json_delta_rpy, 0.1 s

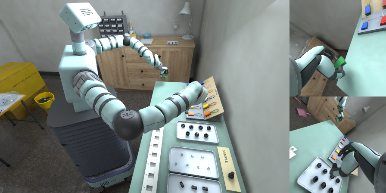R 504 -356 162, 0 0 -100, 49 87 0, 16, tips 14 20 91, 14 60 92, 6 37 63. L 601 119 69, 2 -3 -100, -90 -44 -1, 8, tips 15 -24 90, 16 -53 92, 5 -38 53. Base. Camera 164 -821 688, 21 76 -62, 95 -31 -6

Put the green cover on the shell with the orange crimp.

{"left": {"position": {"x": 0.6, "y": 0.3, "z": 3.5}, "rotation": {"roll": -0.3, "pitch": 0.0, "yaw": -3.9}, "grip": 0.00}}
